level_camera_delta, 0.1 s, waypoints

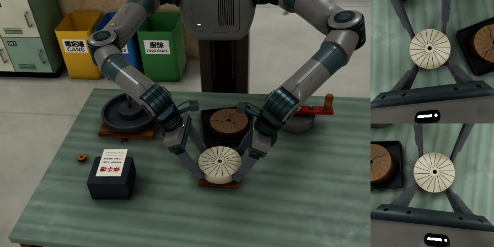R -31 917 885, 42 90 -7, -17 0 -99, 96. L 81 916 866, -42 90 7, 17 0 99, 95. Base. Camera 961, -6 65 76, 100 9 0

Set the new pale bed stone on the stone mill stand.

R514496500499500497498 L486496504500502503499 B500500500
